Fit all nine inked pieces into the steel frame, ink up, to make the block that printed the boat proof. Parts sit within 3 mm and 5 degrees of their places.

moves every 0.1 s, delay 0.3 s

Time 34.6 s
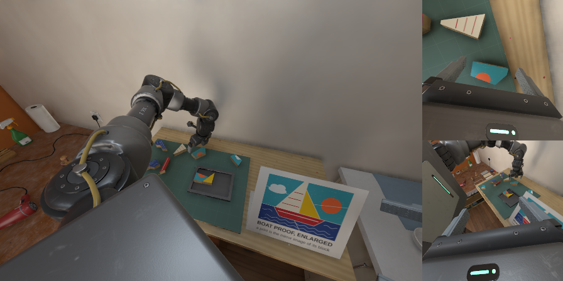C542 R558555266432541560566500575110e633509168 L481655412476593527574500567110e454554374

L500510497500501500500
L500515497
L500516499
L500514500
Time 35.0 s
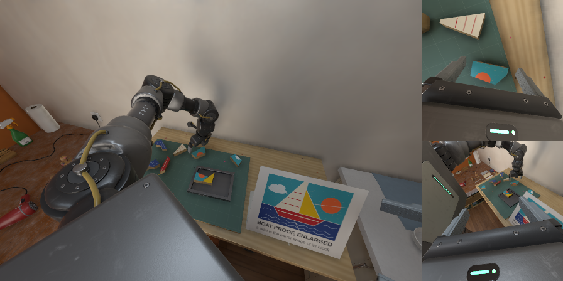C542 R558555266432541560566500575110e633509168 L481657412476593527575500566110e454555374

L500510500
L500505500
L500502500
L500501500
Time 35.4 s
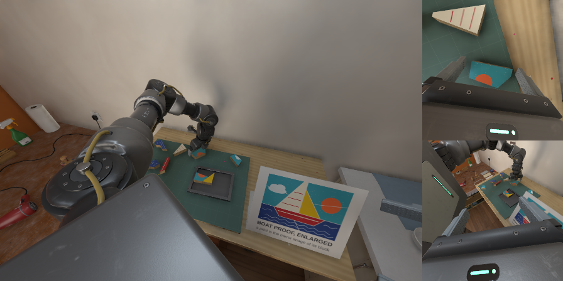C542 R558555266432541560566500575110e633509168 L481662411476593527575500566110e455558373

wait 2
L500500500500500500460
L500500500500500500460
L500500499500500500460
L500500499500500500460
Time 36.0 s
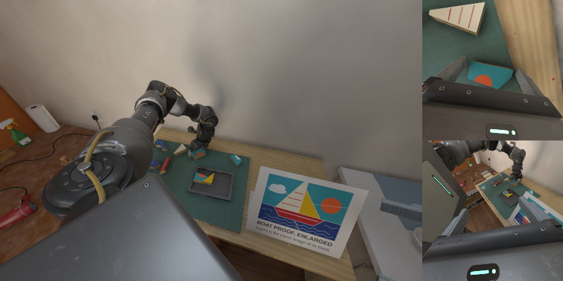C542 R558555266432541560566500575110e633509168 L481663412476593527575500566110e456559373

L500500499500500500490
L500500500500500500490
L500500500500500500490
hold
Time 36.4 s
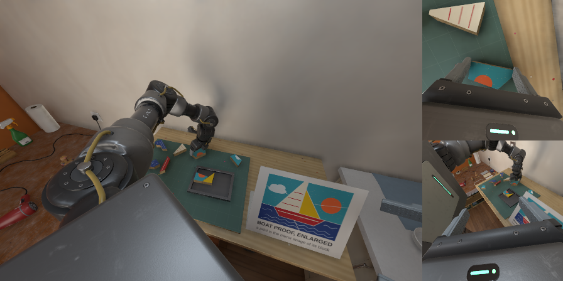C542 R558555266432541560566500575110e633509168 L481663411476593527575500566090e456559374

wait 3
L500493500
L500486499500501499500
L503479494500505497500
L506476487500510495500
L510479479500517493500
L513483472500523492500
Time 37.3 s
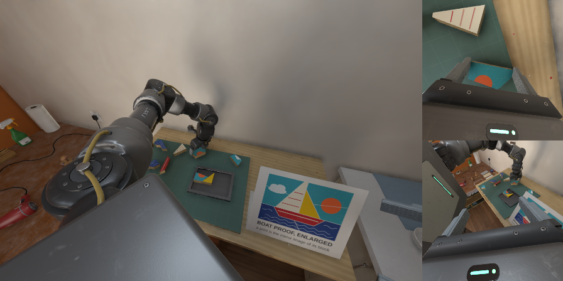C542 R558555266432541560566500575110e633509168 L481659411478593528576499565090e452556373

L515488466500529493500
L516490460500532496500
L518493455501535502500e490494499
L518496452501536506500
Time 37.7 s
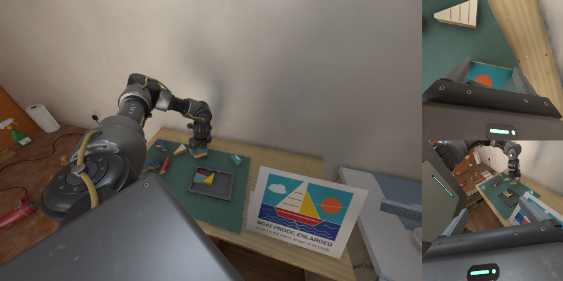C542 R558555266431541560566500575110e633509168 L487651400497594533593491537090e440552372

L517500455502534508500
L514503462502528506500
L510508472503521504500e508513501
L506510482502514502500
